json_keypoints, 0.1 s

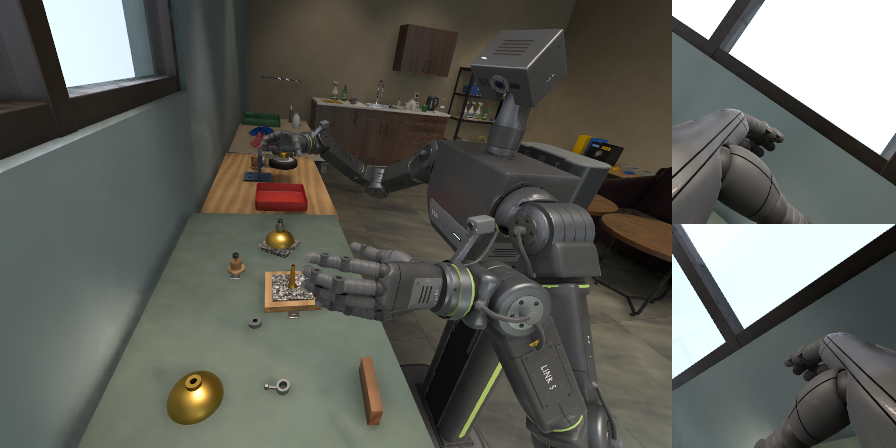R 527 -252 295, 19 97 -14, 95 -14 28, 81, tips 13 -10 103, 18 89 104, 3 90 105, -11 90 102, -24 88 86. L 464 318 319, 75 -66 -8, -65 -71 -26, 81, tips 13 10 103, 18 -89 104, 3 -89 105, -11 -90 102, -24 -88 86. Base. Camera 533 602 512, -19 -87 -46, -98 15 11
{"right": {"points": [504.9, -368.2, 311.4, 479.6, -244.5, 280.3, 575.0, -258.6, 308.8], "thumb": [12.5, -10.3, 103.3], "index": [17.8, 89.0, 104.3], "middle": [3.3, 89.6, 105.3], "ring": [-10.6, 89.9, 102.2], "little": [-23.6, 87.8, 85.8]}, "left": {"points": [374.5, 397.5, 328.5, 431.5, 282.6, 306.5, 497.2, 354.3, 332.5], "thumb": [12.6, 10.3, 103.3], "index": [17.8, -89.0, 104.3], "middle": [3.3, -89.5, 105.3], "ring": [-10.6, -90.1, 102.1], "little": [-23.6, -87.9, 85.7]}, "base": [0.0, 0.0, 0.000]}

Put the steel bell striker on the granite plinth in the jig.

{"right": {"points": [502.9, -370.0, 311.9, 477.6, -246.2, 280.8, 573.0, -260.3, 309.5]}, "left": {"points": [372.5, 394.9, 329.6, 429.5, 280.1, 307.4, 495.1, 351.7, 333.8]}, "base": [-9.8, -22.5, 0.072]}
